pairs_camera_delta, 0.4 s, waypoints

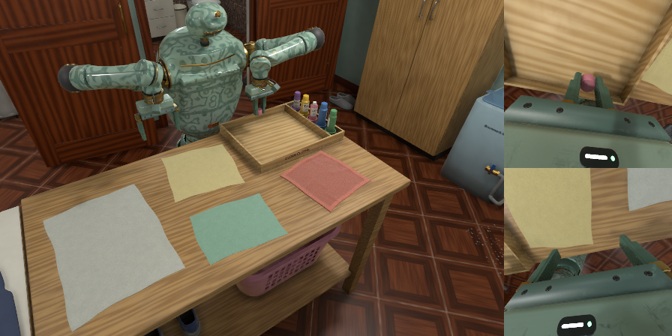R -318 -129 1109, -1 76 65, -85 34 -41, 110. L 31 -241 1346, 0 77 63, -84 34 -42, 25. Base. Camera 795, 0 -77 -64

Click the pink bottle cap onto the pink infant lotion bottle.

R: position x=+0 y=+0 z=+0 | L: position x=+142 y=-48 z=-4 rotation rx=+0.0 ry=+0.1 rz=-0.2 grip=-10 | base forward=+0 left=+0 turn_left=+0.0
